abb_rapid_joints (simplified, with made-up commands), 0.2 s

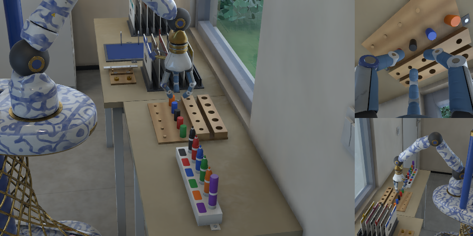R joints -49 31 -21 104 15 47 -29, 449 243 105, 1 0 -100, 66 75 1, 39, tips 0 -27 146, 24 14 147, -24 14 147. Torso joints 510. Base. Camera 758 -1243 867, -18 85 -49, 98 22 3
MoveAbsJ [-48.7,31.5,-21.4,104.2,15.1,46.7,-28.7], v10, fine, tool0;
g_MoveTo 39.4;
Set_thumb [0.0,-27.4,146.3];
Set_index [24.1,14.1,146.5];
Set_middle [-24.2,13.6,146.7];
Set_torso [509.6];
Set_base [0.0,0.0,0.0];

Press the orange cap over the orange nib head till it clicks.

MoveAbsJ [-54.1,34.2,-20.8,101.4,16.1,47.2,-18.9], v300, fine, tool0;
g_MoveTo 39.3;
Set_thumb [0.0,-26.7,146.2];
Set_index [24.2,14.2,146.5];
Set_middle [-24.7,13.8,146.7];
Set_base [-0.1,-0.1,0.0];
